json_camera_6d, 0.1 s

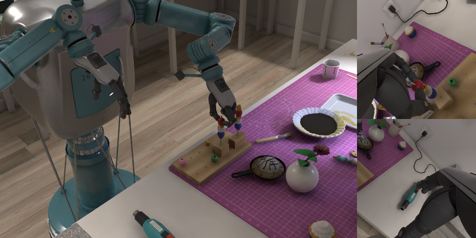R -172 -39 1030, 4 82 57, 75 36 -56, 96, tips 15 -12 123, 21 106 124, 4 106 125. L 128 13 1199, 4 82 57, -62 -43 66, 8, tips 18 -31 106, 18 -62 108, 7 -44 63. Camera 828, -4 -82 -57
{"right": {"position": [-0.172, -0.039, 1.030], "rotation": [0.666, -0.448, 0.596, 0.745, 0.357, -0.564], "gripper": 0.096, "thumb": [0.015, -0.012, 0.123], "index": [0.021, 0.106, 0.124], "middle": [0.004, 0.106, 0.125]}, "left": {"position": [0.128, 0.013, 1.199], "rotation": [-0.782, 0.381, -0.492, -0.621, -0.426, 0.658], "gripper": 0.008, "thumb": [0.018, -0.031, 0.106], "index": [0.018, -0.062, 0.108], "middle": [0.007, -0.044, 0.063]}}

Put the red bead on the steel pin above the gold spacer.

{"right": {"position": [-0.172, -0.039, 1.030], "rotation": [0.666, -0.448, 0.596, 0.745, 0.357, -0.564], "gripper": 0.096, "thumb": [0.015, -0.012, 0.123], "index": [0.021, 0.106, 0.124], "middle": [0.004, 0.106, 0.125]}, "left": {"position": [0.129, 0.013, 1.199], "rotation": [-0.783, 0.381, -0.492, -0.621, -0.427, 0.658], "gripper": 0.010, "thumb": [0.018, -0.029, 0.106], "index": [0.018, -0.064, 0.108], "middle": [0.007, -0.044, 0.063]}}
